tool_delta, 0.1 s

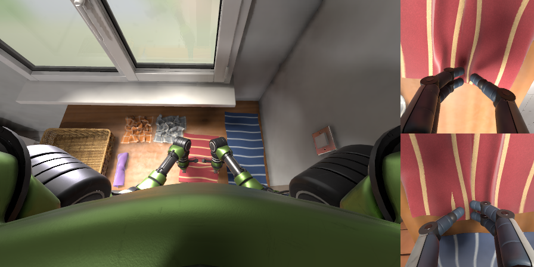R 94 976 158, 0 100 0, 1 0 100, 10, tips 0 -14 146, 12 13 146, -12 13 146. L -97 976 160, -1 100 -1, -1 -1 -100, 10, tips 0 14 146, 12 -13 147, -12 -13 147. Base. Head 0 69. Camera 1009, 0 93 36, 100 0 0

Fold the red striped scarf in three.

R500497500500500500501t500500500i500500500m500500500 L500503500500500500499t500500500i500500500m500500500 B500500500
